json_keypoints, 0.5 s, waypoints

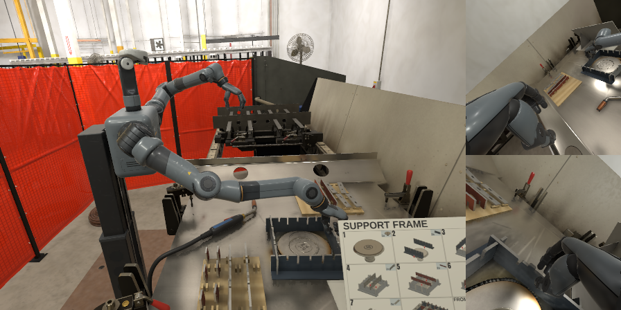R 769 -372 93, 6 -1 -100, 99 -15 6, 13, tips 17 32 123, 25 61 124, 6 61 124, -13 41 65. L 516 241 485, 0 -1 -100, -92 39 0, 45, tips 17 -16 123, 26 -78 125, 6 -77 125, -15 -78 121. Base. Camera 281 -1129 714, 14 93 -34, 98 -17 -5
{"right": {"points": [761.9, -371.2, 212.7, 752.2, -369.4, 92.0, 784.8, -374.5, 93.8], "thumb": [16.8, 31.7, 123.0], "index": [24.8, 61.4, 124.2], "middle": [5.6, 61.0, 124.2], "ring": [-13.2, 40.7, 65.3]}, "left": {"points": [515.7, 241.6, 605.4, 485.7, 253.2, 485.3, 545.6, 228.2, 485.5], "thumb": [17.2, -16.2, 123.2], "index": [26.4, -77.8, 124.6], "middle": [5.6, -77.3, 124.8], "ring": [-15.4, -78.1, 120.6]}, "base": [0.0, 0.0, 0.000]}

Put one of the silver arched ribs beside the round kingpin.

{"right": {"points": [716.1, -386.2, 268.3, 706.2, -384.3, 147.5, 739.1, -389.4, 149.4], "thumb": [16.9, 31.2, 123.3], "index": [24.4, 61.5, 124.2], "middle": [5.6, 60.4, 124.2], "ring": [-13.2, 40.0, 66.6]}, "left": {"points": [515.7, 241.1, 606.0, 485.8, 252.8, 485.9, 545.6, 227.8, 486.1], "thumb": [17.1, -16.3, 123.2], "index": [26.6, -78.5, 124.6], "middle": [5.6, -77.5, 124.8], "ring": [-15.4, -78.1, 120.4]}}
